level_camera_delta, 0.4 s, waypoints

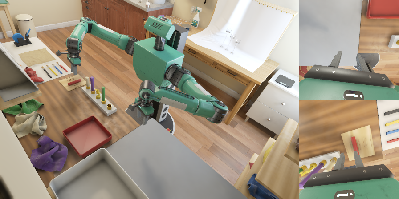R -420 799 1079, -9 99 -9, -63 1 78, 30. L 65 754 662, -1 100 0, -57 0 82, 48. Base. Camera 1727, 10 67 74, 99 -14 0

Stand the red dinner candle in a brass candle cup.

R509523543466491540500 L500500500 B500500500
